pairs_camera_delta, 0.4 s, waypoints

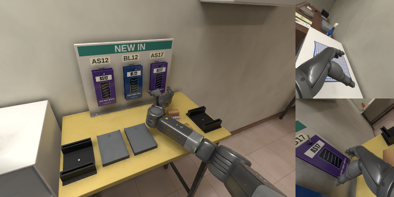R 62 -46 793, -34 -49 81, 94 -16 30, 96, tips 15 -12 123, 21 106 124, 3 106 125, -13 107 122, -28 104 102. L -526 58 382, -40 -37 84, 92 -20 34, 96, tips 15 12 123, 21 -105 124, 4 -106 126, -13 -107 122, -28 -105 102. Base. Head -24 29. Camera 501, 4 -83 -56

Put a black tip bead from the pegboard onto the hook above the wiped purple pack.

R: position x=+33 y=+21 z=-70 thumb thumb_x=+0 thumb_y=+0 thumb_z=+0 index index_x=+0 index_y=+0 index_z=+0 middle middle_x=+0 middle_y=+0 middle_z=+0 ring ring_x=+0 ring_y=-1 ring_z=+0 little little_x=+0 little_y=+0 little_z=+0 | L: rotation rx=+0.0 ry=+0.0 rz=-0.1 grip=-1 thumb thumb_x=+0 thumb_y=+0 thumb_z=+0 index index_x=+0 index_y=-1 index_z=+0 middle middle_x=+0 middle_y=+0 middle_z=+0 little little_x=+0 little_y=+0 little_z=+0 | base forward=+0 left=+0 turn_left=+0.0
